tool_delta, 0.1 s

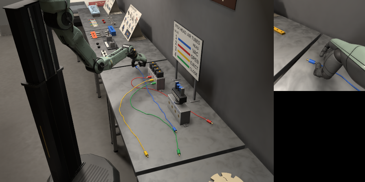R -22 949 1899, -16 93 34, 91 0 41, 16, tips 22 32 129, 23 81 130, 8 53 89, -13 48 80. Base. Camera 1862, -2 53 85, 100 4 0

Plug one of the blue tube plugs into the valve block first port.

R501499506500500500499t500499500i500500500m499500500r500500500 B500500500
